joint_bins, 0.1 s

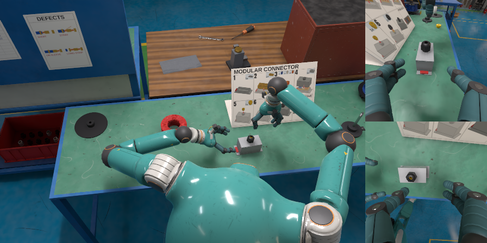R joints 92 28 -60 78 84 -100 120, 490 -1 178, 0 0 -100, 62 -79 0, 69, tips 0 -44 145, 12 42 146, -12 42 146. L joints 15 61 -25 132 -120 34 -93, 398 126 102, 52 -72 -46, -81 -58 0, 86, tips 0 52 145, 12 -51 146, -12 -50 147. Torso joints 482. Base. Camera -396 -25 1221, 57 27 -78, 41 -91 -2

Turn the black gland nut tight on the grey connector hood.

done
